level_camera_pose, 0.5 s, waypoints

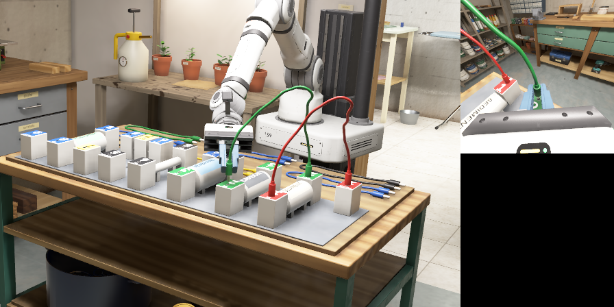R 23 441 1424, 4 43 -90, -100 0 -5, 13. Base. Camera 1424, 2 28 96, 100 -6 0
R506610606504543410400500495013 B500500500

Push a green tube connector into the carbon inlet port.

R506616606504544410400500495000
